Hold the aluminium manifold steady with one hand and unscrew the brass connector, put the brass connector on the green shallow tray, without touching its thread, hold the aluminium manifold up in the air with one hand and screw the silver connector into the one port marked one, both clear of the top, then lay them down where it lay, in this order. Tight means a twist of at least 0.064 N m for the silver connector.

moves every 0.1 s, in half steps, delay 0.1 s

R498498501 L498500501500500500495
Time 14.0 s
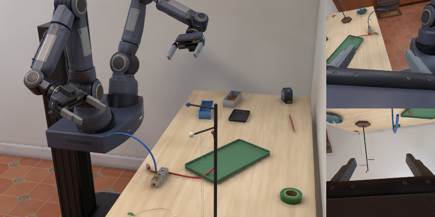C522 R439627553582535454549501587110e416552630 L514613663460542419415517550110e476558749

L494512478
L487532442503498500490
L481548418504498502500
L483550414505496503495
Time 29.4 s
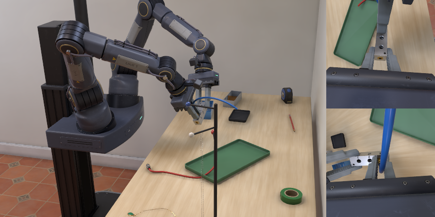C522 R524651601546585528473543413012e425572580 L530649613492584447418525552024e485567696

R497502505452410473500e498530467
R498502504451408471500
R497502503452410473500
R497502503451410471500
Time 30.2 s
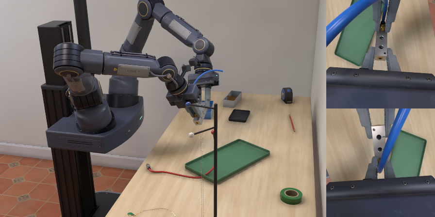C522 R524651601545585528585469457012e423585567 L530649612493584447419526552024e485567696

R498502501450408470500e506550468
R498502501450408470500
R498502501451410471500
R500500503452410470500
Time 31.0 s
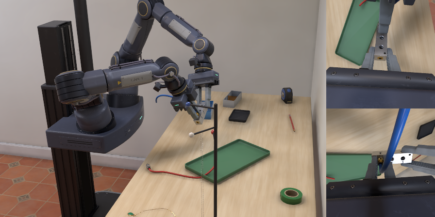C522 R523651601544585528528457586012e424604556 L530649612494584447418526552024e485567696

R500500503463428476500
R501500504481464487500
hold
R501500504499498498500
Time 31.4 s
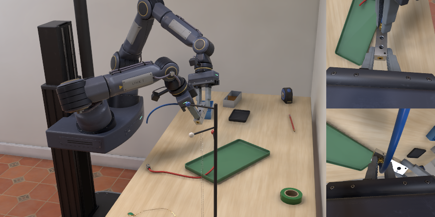C522 R523651601545585528487476596012e426610554 L531649612494585447418526552024e485567696

hold
hold
R500500503500500500510
R498498504500500500508
hold
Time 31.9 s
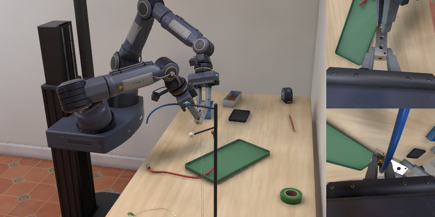C522 R523651601544585528486476596012e426610554 L530649612494585447418526552024e485567696

R501500504
R501500502505512503500
R500500503523546514500e495486504
R498498501539578524500
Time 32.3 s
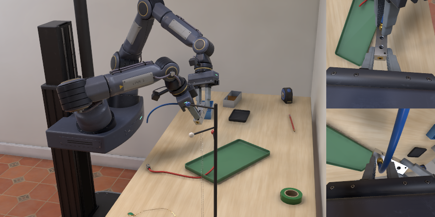C522 R524651601544585528494472596020e426609554 L530649612493584447419526552024e485567696

R498498501546590529500
R500498503548594530500
R500500503549594532500e495460518
R500500503548592530500
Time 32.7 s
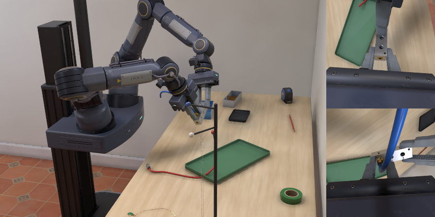C522 R524651601544585528558449563020e424601558 L530649612493584446419526552024e485567696

R498500501549596529500
R497498503548594530500
R497498503549594532500e500458524
R500498503549594532500
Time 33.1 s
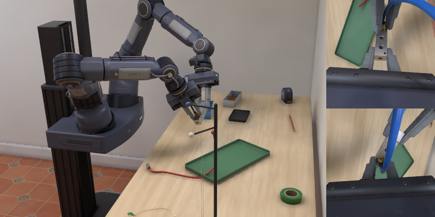C522 R523652601544585528589456490020e423592563 L530649612493584446419526552024e485567696

R500500503548592530500
R500498503548594530500
R500498503549594532500
R500498503549594532500e508468530
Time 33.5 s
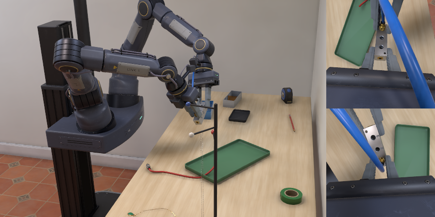C522 R523652601545585528565491424020e423582569 L530649612493584446418526552024e485567696

R498498501549594532500
R498498501549592532500
R500498503549592532500
R500500503549592532500
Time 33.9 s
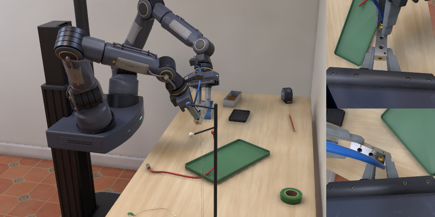C522 R524651601545585528499532405020e424575576 L530649612493584447418525551024e485567696

R498500501549594532500
R497498503549592532500e510484521
R498498504549592532500
R500500503549594532500
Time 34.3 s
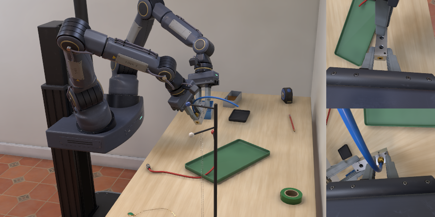C522 R523651601545585528435553446020e425570582 L530649612493584447418526552024e485567696

R500500503549592532500
R497498503549592532500
R497498503549594532500
R498500504550596530500e508494512
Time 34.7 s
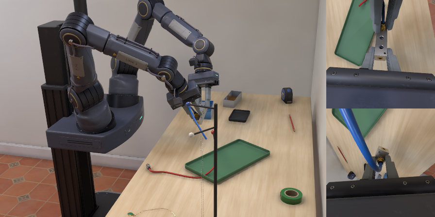C522 R523651601544585527411541519020e427566587 L530649612493584447418526552024e485567696

R500500503550594530500
R498498501549592529500
R500498503549594532500
R498500504549594532500
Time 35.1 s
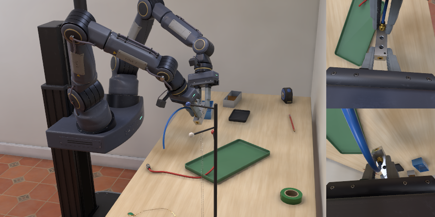C522 R523651601545585528443504582020e428564590 L530649612493584447419526552024e485567696

R500500503549594529500
R500498503544582526500
R498498501524548516500
hold
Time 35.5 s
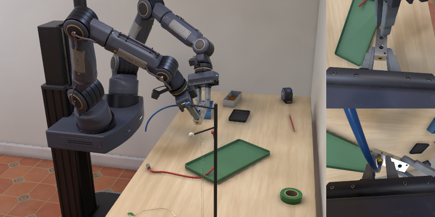C522 R524651601544585528503467594020e430563594 L530649612493584447419526552024e485567696

hold
R498498504499500498480
hold
hold
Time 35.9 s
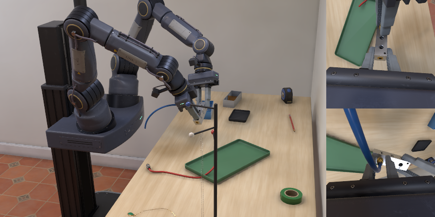C522 R523651601544585527506467594020e430562594 L530649612493584447419526552024e485567696

hold
R500498503500498500500
R500498503486472491500
R500498503467434478500e495508483
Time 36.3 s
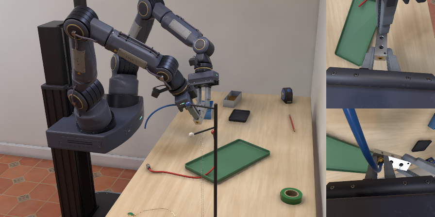C522 R524651601544585528504468595012e430562594 L530649612493584447419526552024e485567696

R498500504455412470500
R498500504451406468500
R498498504451408468500
R498498504451404468500
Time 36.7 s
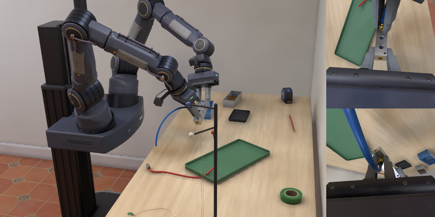C522 R523652601545585527442504582012e429564591 L530649612493584447419526552024e485567696

R498498504452406470500
R500500503452404470500e495516476
R498498504451404468500
R498498504452408470500
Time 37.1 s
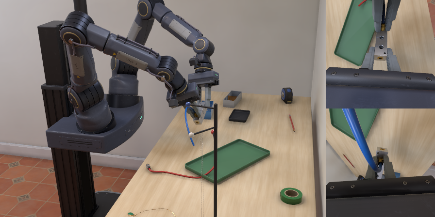C522 R524652601545585528411541519012e427566588 L530649612493584447418525552024e485567696

R498498504451406471500
R498500504451406471500e496520471
R498500504450404470500
R498500504450404470500
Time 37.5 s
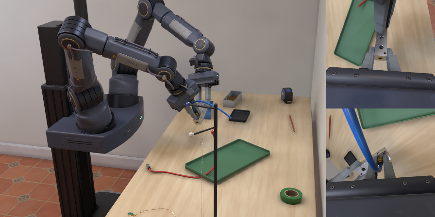C522 R524651601545585527435552445012e426569584 L530649612492584447418525552024e485567696

R498500504451404471500
R498500504451404471500
R497500503448404471500e497532466
R498500504450406470500
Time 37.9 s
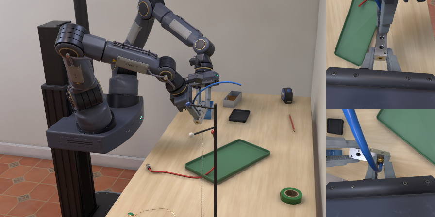C522 R524651601545585528500532405012e424573578 L530649612492584447418525552024e485567696

R498500504450406470500
R498500504451408471500
R498500504448406471500
R500500503450406470500e504542465
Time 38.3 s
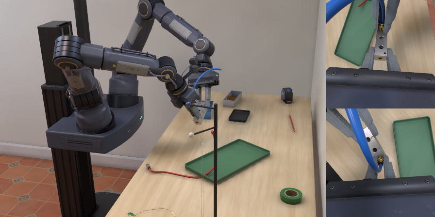C522 R523651601545585528565490425012e423580571 L530649612492584446419526552024e485567696

R500500503451408471500
R498500504450406470500
R498500504450408470500e505550469
R498500504450404470500
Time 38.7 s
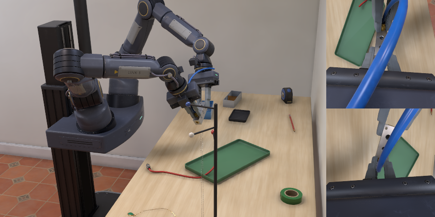C522 R523651601545585528589456492012e423589564 L530649612492584446419526552024e485567696

R498500504452406470500
R498500504451406468500
R498500504451406468500
R500500506450406470500
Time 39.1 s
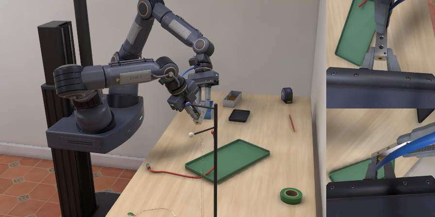C522 R523651601545585528558449563012e423599558 L530649612493584446419526552024e485567696

R500500506450404470500
R498500504452408470500e514550483
R498500504466436479500
R498500504484470490500
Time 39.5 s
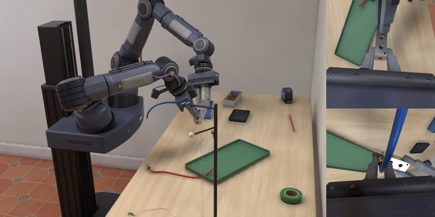C522 R523651601545585528493473596012e425609555 L530649612493584447419526552024e485567696

hold
R498500504500500500500
R498500504501502502510
R500500503500502500508
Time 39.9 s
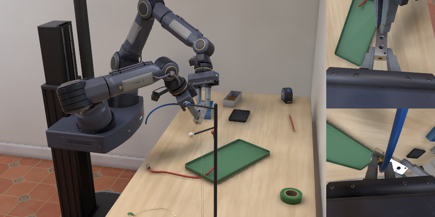C522 R523651601545585528486476596012e426611554 L530649612493584447419526552024e485567696

R500498503500500500500
hold
hold
R498500504515528508500
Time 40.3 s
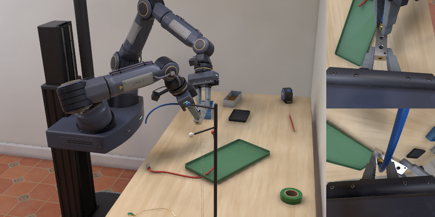C522 R523651601544585528486476596020e426610554 L530649612493584447419526552024e485567696

R498500504534566521500
R500500503545588527500
R500498503548594530500
R498498501549594532500e493460517
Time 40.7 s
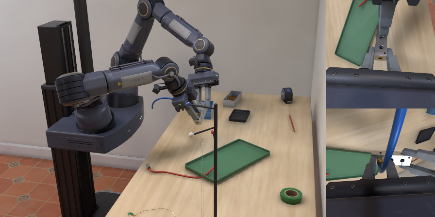C522 R523651601545585528535455582020e425605556 L530649612493584447419526552024e485567696

R498498501549594532500
R500498503549596532500
R500498503546594529500
R500498503548594530500e495458525
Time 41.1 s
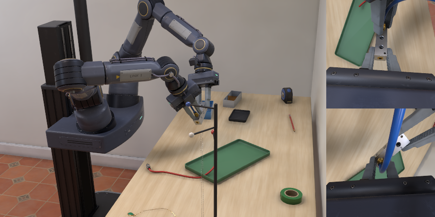C522 R524651601544585528584450520020e423595560 L530649612493584446419526552024e485567696

R497498503549594532500
R498498501548594530500
R500498503548594530500
R500498503548592530500
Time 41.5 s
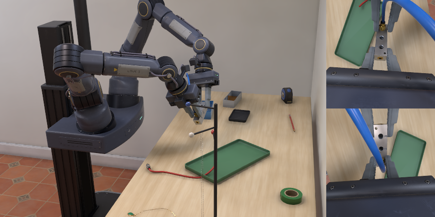C522 R523651601545585528580476445020e422586567 L530649612493584446418526552024e485567696

R500498503548592530500e508468527
R498498501549594532500
R498500501549594532500
R498500501549594532500
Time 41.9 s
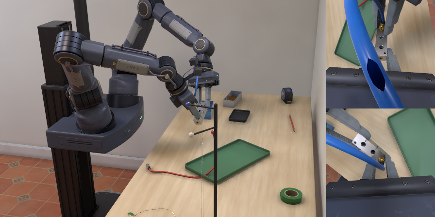C522 R523651601545585528526517405020e423578573 L530649612493584447418525551024e485567696

R498500504549594532500
R498498501550594533500
R500498503550592533500
R500500503549592532500e509488516
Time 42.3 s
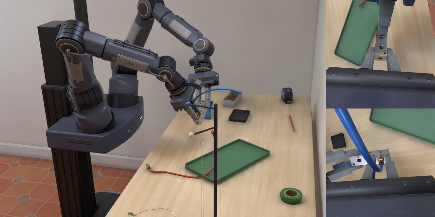C522 R523651601545585528455548425020e425571581 L530649612493584447418526552024e485567696

R498500504548592530500
R497500503549594532500
R498498504550594530500
R500498503550594530500
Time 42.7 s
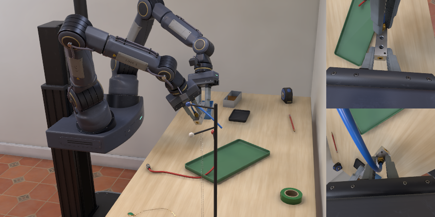C522 R523651601545585528413548491020e426568585 L530649612493584447418526552024e485567696

R500500503548592530500
R500500503549594532500
R498498504548592530500
R497498503550594530500e505494509
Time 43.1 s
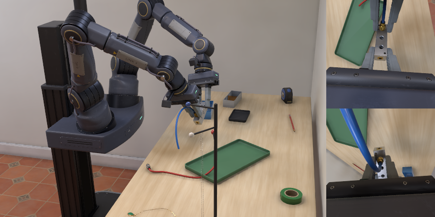C522 R524651601544585527425519563020e428565590 L530649612493584447418526552024e485567696

R498500504549594529500
R500500503550594530500
R500498503548592530500
R498498501534564521500
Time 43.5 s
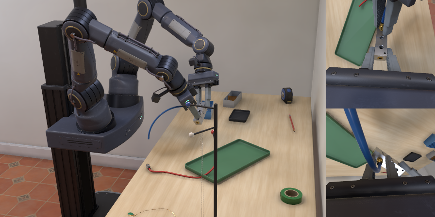C522 R523651601544585528484477596020e429563593 L530649612493584447419526552024e485567696

R500498503515528508500
R498500501
hold
R500500503500500500480
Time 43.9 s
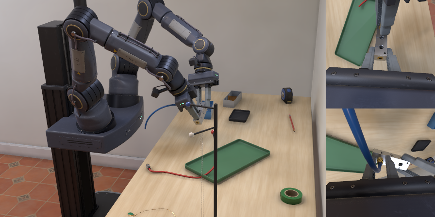C522 R523651601544585528505466594020e430563594 L530649612493584447419526552024e485567696

R500498503
hold
R500498503499500498500
R498498504
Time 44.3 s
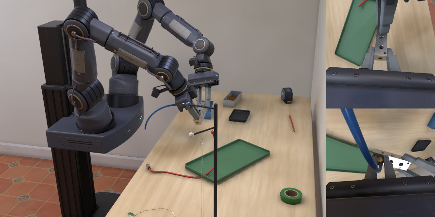C522 R523651601544585528506466594013e430563594 L530649612493584447419526552024e485567696

hold
hold
R500498503488476492500
R500498503469440479500
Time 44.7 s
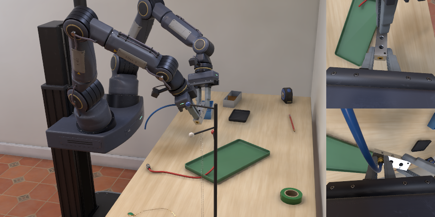C522 R523651601544585528504467594012e430562594 L530649612493584447419526552024e485567696

R498498504455414470500
R498500504451408468500e493512480
R498500504451406468500
R500498503452408470500
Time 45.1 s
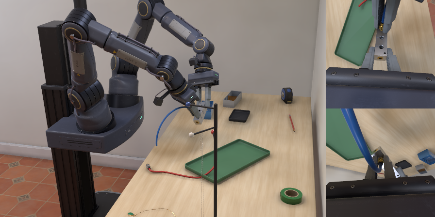C522 R523651601545585527444503583012e428564591 L530649612493584447419526552024e485567696

R498498504451404468500
R498498504451404468500
R498500504451404468500
R498498504452408470500e496516474
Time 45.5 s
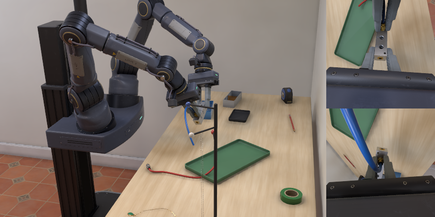C522 R523651601545585527411541521012e427566588 L530649612493584447419526552024e485567696

R498498504451406471500
R498500504451404471500
R498500504452406470500
R498500504452404470500
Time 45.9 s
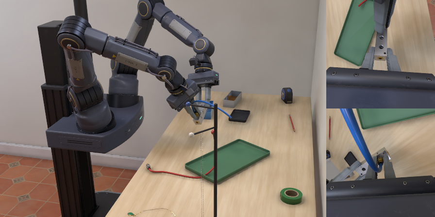C522 R523651601545585527434552446012e426569584 L530649612492584447418525552024e485567696

R498500504451406471500e496526469
R498500504450404470500
R498500504451408471500
R498500504451408471500
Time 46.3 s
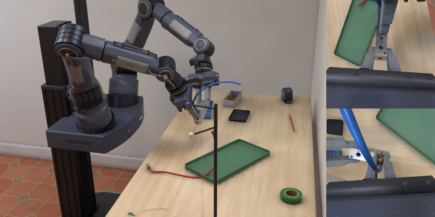C522 R523651601546585528499532405012e424573578 L530649612492584447418525552024e485567696

R498500504451406471500e498536464
R497500503451406471500
R498500504451406471500
R498500504450406470500
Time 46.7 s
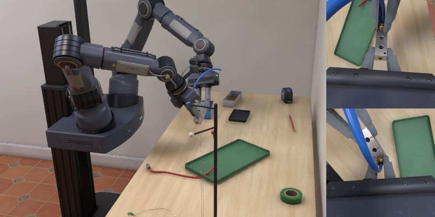C522 R523651601545585528563492423012e422580571 L530649612492584447418525552024e485567696

R498500504450404470500e502548463
R498500504451406471500
R500500503450408470500
R500500503450406470500
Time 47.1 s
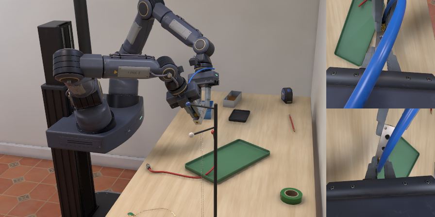C522 R523651601545585528589457488012e422589564 L530649612492584446418526552024e485567696

R498500504450404470500e509554471
R498500504450406470500
R498500504448404468500
R498500504448404468500
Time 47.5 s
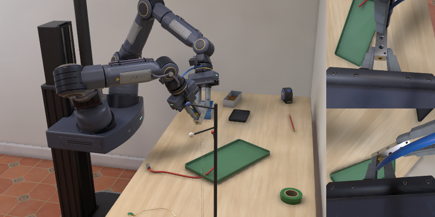C522 R523651601545585528559449562012e423599559 L530649612493584446419526552024e485567696

R498500504451406468500
R500500503452408470500e514550483
R500500503463432479500
R501500504482466489500
